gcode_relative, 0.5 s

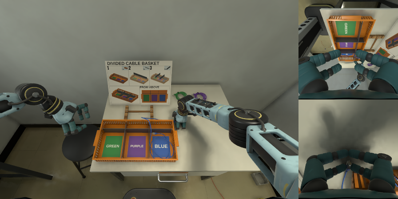R 528 -185 761, 1 2 -100, -100 -2 -1, 0, tips 19 -7 108, 19 8 108, -19 12 108, -19 -12 108. L 395 273 1008, 0 -42 -91, 100 0 1, 27, tips 19 22 109, 19 -22 109, -19 -22 109, -19 22 109. Base. Head 0 52. Camera 129 1 1514, 62 0 -79, 0 -100 0

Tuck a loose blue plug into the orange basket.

T1 G91 G1 X0.6 Y-0.5 Z0.3 A0.0 B-0.5 C0.0 S0.0
T1 M100 (thumb) 0.0 -1.2 0.2
T1 M100 (index) 0.0 0.9 0.1
T1 M100 (middle) 0.0 1.7 1.2
T1 M100 (ring) 0.0 -0.3 0.1
T2 G91 G1 X0.0 Y0.0 Z0.0 A0.0 B0.0 C0.0 S27.3
